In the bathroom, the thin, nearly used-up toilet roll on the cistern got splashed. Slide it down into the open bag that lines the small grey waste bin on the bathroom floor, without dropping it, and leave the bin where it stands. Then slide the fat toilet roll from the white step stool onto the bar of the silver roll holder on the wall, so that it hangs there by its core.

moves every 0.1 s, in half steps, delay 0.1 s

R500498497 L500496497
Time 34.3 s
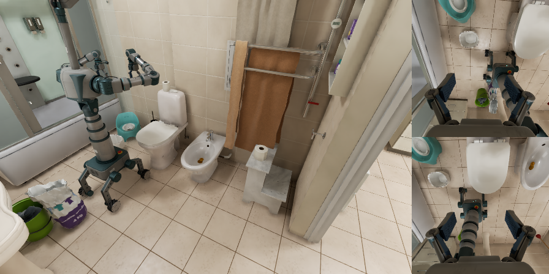C536 R349652682500600500589500455096e399632630 L253664726500600500590500456096e183642706

B501501496
B505505484
B510509469
R502498501 B514513456
B518517444
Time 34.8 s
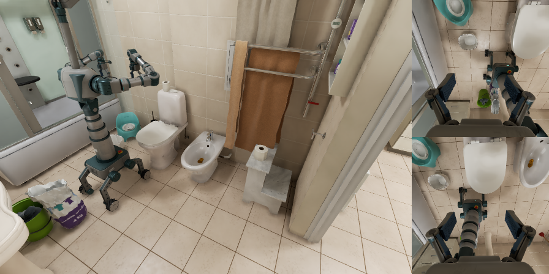C536 R353652680500600500586500449096e400632627 L261663730500600500587500450096e188642713

B521519436
L498498499 B522520431
B522520430
B522519432
B521517438
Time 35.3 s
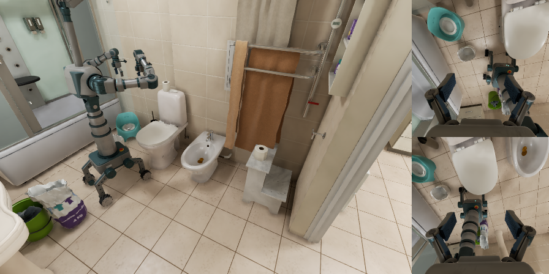C536 R368652673500600500571500429096e400632611 L290664745500600499572500430096e215642744

B517515449
B512511461
B507507475
B504504488
B506506486
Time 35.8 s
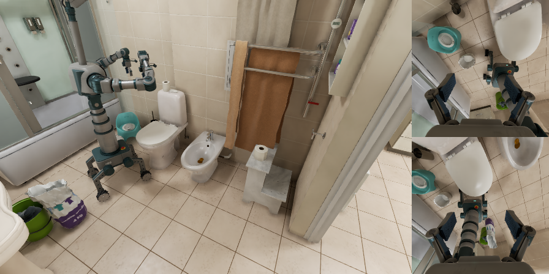C536 R376652667499600500559500419096e398632598 L311664750500600500560500420096e240642763

B511511472
B516516461
B517517460
B512513471
B505505488
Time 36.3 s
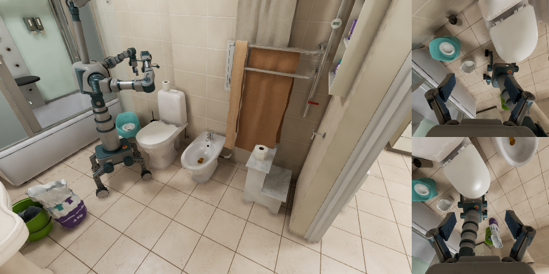C536 R383652664499600500549500413096e396632594 L327664754500600500550500414096e256642774

hold
hold
hold
hold
hold
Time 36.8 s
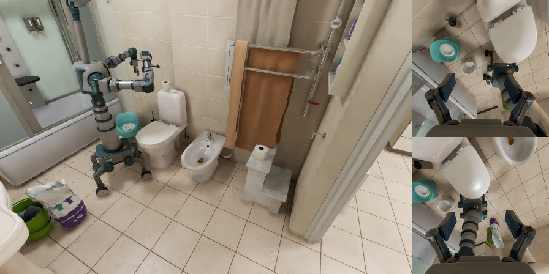C536 R383652663499600500548500412096e396632592 L329664753500600500549500413096e260642776

hold
hold
hold
hold
L511498499e510494500
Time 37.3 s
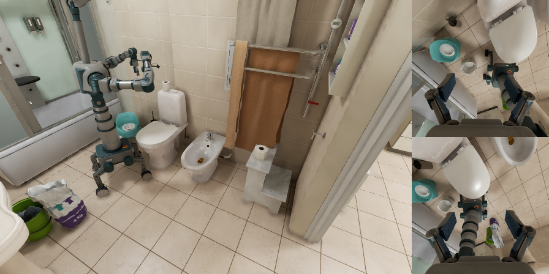C536 R382652664500600500549500413096e396632593 L328664754500600500550500413096e259642776

L527500502501502498500e517484501
L547504505503502497500e528480500
L565508509502504494500e545476496
L585510513504504493500e555470493
L598512516505504491500e563474490
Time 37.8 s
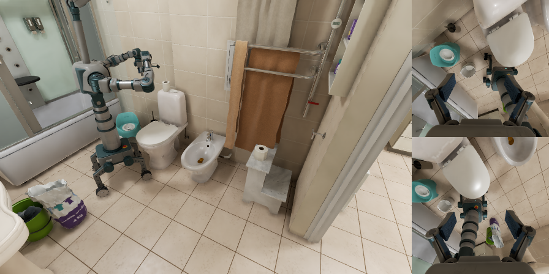C536 R383652664500600500548500413096e396632593 L340666756502600501548499412096e265638776

L601512516505506491500e574490483
L605514517505506491500e579500477
L605514517505506491500
L603512517506506489500
L603512517506506489500
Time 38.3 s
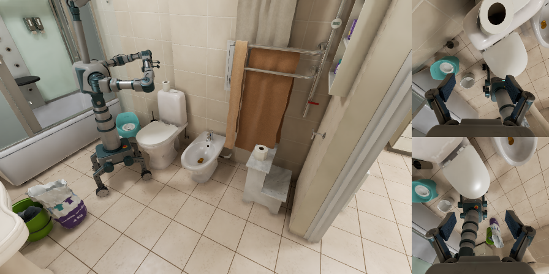C536 R383652664500600500548500413096e396631593 L369671762508600503543499410096e285635771

L601512516506504489500
L591510513505504491500
L575508510505504491500
L553506508
L533502504504502495500
